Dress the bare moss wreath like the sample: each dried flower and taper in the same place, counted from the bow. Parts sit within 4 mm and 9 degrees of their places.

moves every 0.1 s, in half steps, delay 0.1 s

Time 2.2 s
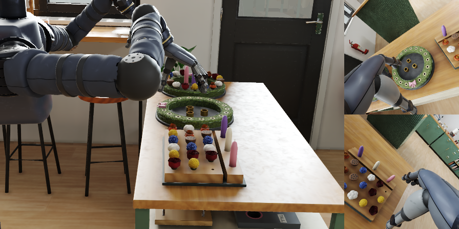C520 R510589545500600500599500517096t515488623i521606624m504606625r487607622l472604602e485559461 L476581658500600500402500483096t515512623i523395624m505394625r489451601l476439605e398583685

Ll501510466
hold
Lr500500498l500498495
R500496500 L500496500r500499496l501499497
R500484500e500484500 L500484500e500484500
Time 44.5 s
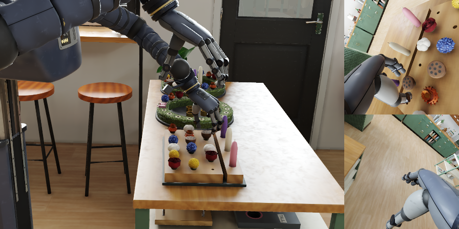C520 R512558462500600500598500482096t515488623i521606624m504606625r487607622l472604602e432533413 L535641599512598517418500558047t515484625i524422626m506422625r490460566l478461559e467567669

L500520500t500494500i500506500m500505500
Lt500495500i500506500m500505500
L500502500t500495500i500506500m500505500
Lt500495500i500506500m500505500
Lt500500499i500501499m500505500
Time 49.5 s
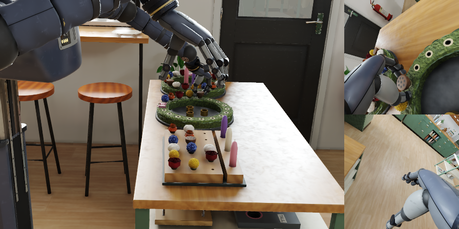C520 R512558462500600500598500482096t515488623i521606624m504606625r487607622l472604602e432533413 L537643712487598516422500437044t515483625i524424626m506424626r490457558l478459552e456552679

Li500499500r500501504
L500496500r500499503l501500502
L500480500r500500502
L499458497l500500502
L497436482r500501502l500500502
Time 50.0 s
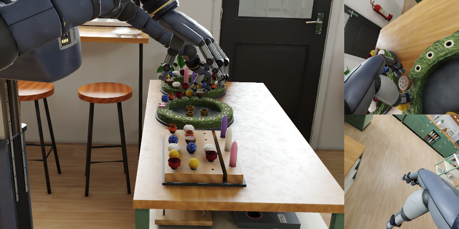C520 R512558463500600500598500482096t515488623i521606624m504606625r487607622l472604602e432533413 L537639712487598516422500437048t515485625i523421626m506422626r490459564l479460557e455550680

L493424461
L488424430500502500500
L484430402499504502500l500501501
L480446381499506502500
L479462371499506502500
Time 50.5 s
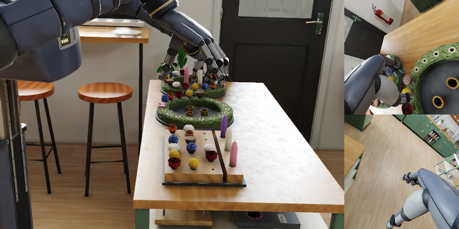C520 R512558463500600500598500482096t515488623i521606624m504606625r487607622l472604602e432533413 L534621695488598517421500439048t515485625i523421626m506422626r490459565l478461559e449540683

L478478366499506502500r500500501
L477486363500506500500l501500500
L477492363500508500500
L476496365499508502500
L479502364499508502500
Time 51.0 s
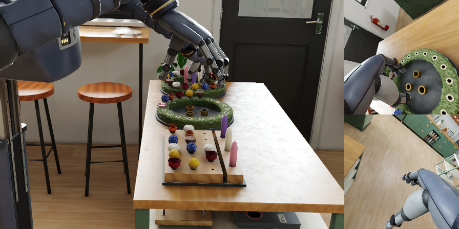C520 R512558463500600500598500482096t515488623i521606624m504606625r487607622l472604602e432533413 L528616658489598518417501444048t515485625i524421626m506422626r490459566l479461560e450541682

L479508364499508502500e557558471
L477520367499506502500
L478532373500506500500
L480552388
L486564410499504502500
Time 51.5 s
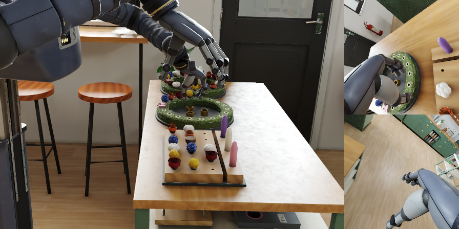C520 R512558462500600500598500482096t515488623i521606624m504606625r487607622l472604602e432533413 L522621623490598518414501449048t515485625i524421626m506422626r490459566l479461560e465558673

L490564443
L493552473e512530477
L496530491e505510491
hold
hold
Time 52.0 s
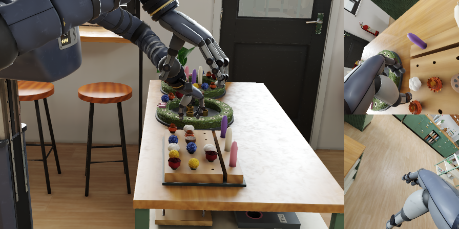C520 R512558463500600500598500482096t515488623i521606624m504606625r487607622l472604602e432533413 L520634612489598518413500450048t515485625i524421626m506422626r490459566l479461560e472571664

hold
L500518500
L500536500
L499544502
L500542500t500495500i500505500m500505500
L500532500t500494500i500506500
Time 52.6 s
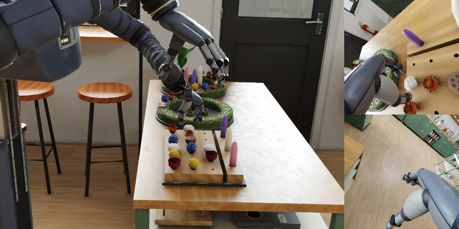C520 R512558462500600500598500482096t515488623i521606624m504606625r487607622l472604602e432533413 L520640612489598518413499450048t515485625i524421626m506422626r490459566l479461560e471573663

L500520500i500507500m500505500
Lt500494500i500507500m500505500
Lt500495500i500507500m500505500
Lt500499500i500502500m500505500
L500500500t501496499i500504499m500501499
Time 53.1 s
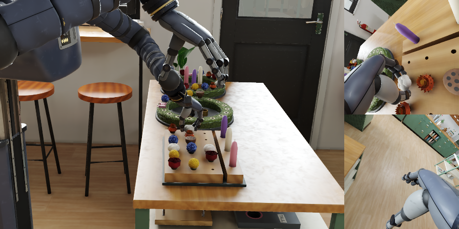C520 R512558462500600500598500482096t515488623i521606624m504606625r487607622l472604602e432533413 L520645612489598518413500450033t515478625i524430626m506430626r490459566l479461560e471575662

Lt501490498i500505499m500502499r500500498l500500499
Lt501487497i499506498m500503498r500500497l500500497
L500498500l501500497
L500484500t501489498r500500497
L500466500t501490498r500500497l501499497
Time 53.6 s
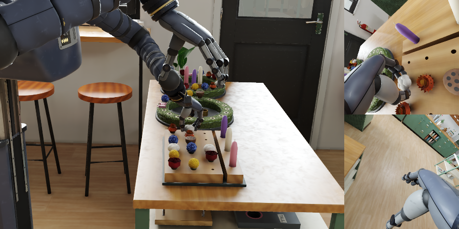C520 R512558462500600500598500482096t515488623i521606624m504606625r487607622l472604602e432533413 L520645612489598518413499450032t515477624i524431626m506431625r490459564l479461557e471575662

L501452503i499507499
L502442508r500500497l500500498
L507432527l500500498
L513428552r499500497l500500498e484440542
L524432582500502500500e469424552
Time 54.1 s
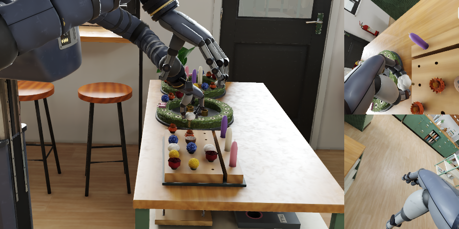C520 R512558462500600500598500482096t515488623i521606624m504606625r487607622l472604602e432533413 L521632615489598518413500450032t515477624i524430626m506431625r491460560l479460554e470569666

L530442602
L534456615500502500500r500499498l500499499
L535468621
L536478624500502500500
L536486624500504500500r500498499l500499499
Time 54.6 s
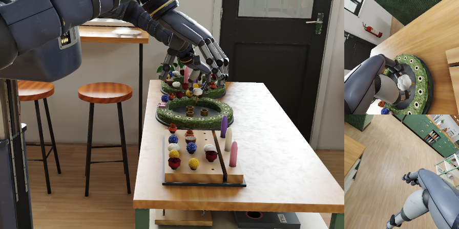C520 R512558463500600500598500482096t515488623i521606624m504606625r487607622l472604602e432533413 L529618642489598518413499451032t515477624i524430626m506431625r490459557l479459551e458550679

L537492625
L537496625501502498500
L535502625501502498500
L535508625501504498500
L537520622
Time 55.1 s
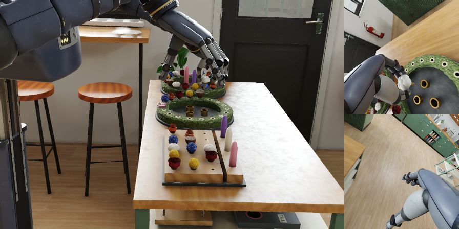C520 R512558462500600500598500482096t515488623i521606624m504606625r487607622l472604602e432533413 L539616676490598518411499454032t515477624i524430626m506431625r490457556l478458551e450540682

L534534615
L528552598500502500500
L524564577
L515564546
L507552520501500498500
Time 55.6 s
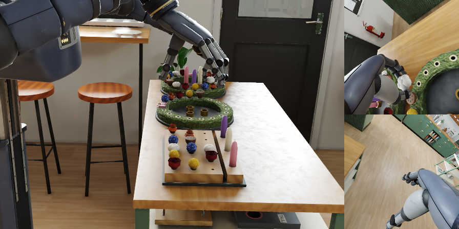C520 R512558463500600500598500482096t515488623i521606624m504606625r487607622l472604602e432533413 L547626705490598518410499456032t515477624i524430626m506431625r490457556l478458551e455547680

L501530505
hold
hold
hold
hold
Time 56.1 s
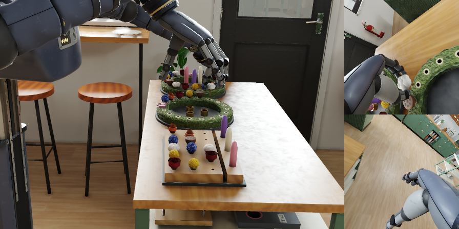C520 R512558462500600500598500482096t515488623i521606624m504606625r487607622l472604602e432533413 L548633708491598519410500456032t515477624i524430626m506431625r490457556l478458551e458552678

hold
L499508497
L499516497e511502497
L500524500
L502526501
L498534499
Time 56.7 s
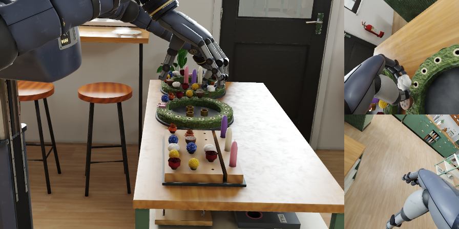C520 R512558462500600500598500482096t515488623i521606624m504606625r487607622l472604602e432533413 L548636707491598519410500456032t515477624i524430626m506431625r490457556l478458551e459552678

L497534501t500493499i500506499m500502500
L500528500t500498500i500502500m500501500
L499516502t500501500i500499500m500499500
L500508500t500502500i499498500m500498500
Lt500503500i500496500m500497500
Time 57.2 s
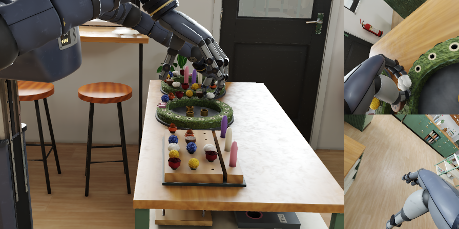C520 R512558463500600500598500482096t515488623i521606624m504606625r487607622l472604602e432533413 L548644707491598518410500456034t514478625i524430626m506430625r490457556l478458551e461557676

Lt500504500i500495500m500496500
Lt501505500i500493500m500494500r500500503l500501503
Li500495499r500501504
Li500498499r500502507l501502506
L500496500r500501504l500501503
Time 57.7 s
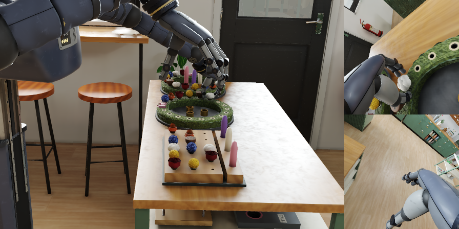C520 R512558463500600500598500482096t515488623i521606624m504606625r487607622l472604602e432533413 L548644708491598519410500456046t515484625i524422626m506423625r490458558l478459553e461557676

L500478500r500499503l500500502
L498456496r500500502l500500502
L491434483500502500500
L483422462r500500502
L468422432500506500500r500500502l501500502
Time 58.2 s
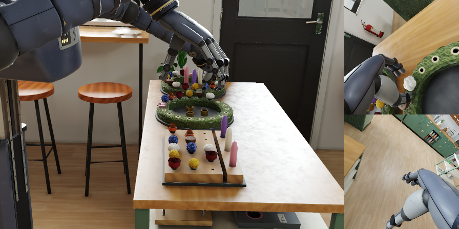C520 R512558463500600500598500482096t515488623i521606624m504606625r487607622l472604602e432533413 L547636706491598519410500456048t515485625i524422625m506422625r490459564l478461558e458551678

L457432404499510502500m500499500r500501501
L449448386499512502500r500501501
L448464376499514502500
L446478372499516502500
L444486371499518502500
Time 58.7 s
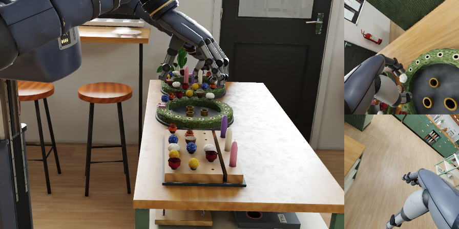C520 R512558462500600500598500482096t515488623i521606624m504606625r487607622l472604602e432533413 L535618677493598520406501466048t515485625i524422625m506421625r490460566l479461560e445536684

L442494370499518502500
L442498370499518502500
L442502370497518501500
L443506373499516502500
L443520373499516502500
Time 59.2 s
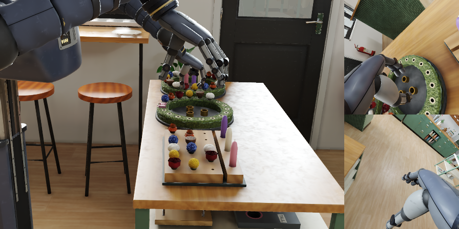C520 R512558462500600500598500482096t515488623i521606624m504606625r487607622l472604602e432533413 L520617642497598521402501482048t515485625i524422625m506421625r490460566l479461560e448539683

L445532377499514502500
L451550394499512502500e553580469
L459562413500508500500e547580468
L473562444500506500500e529566471
L484554472
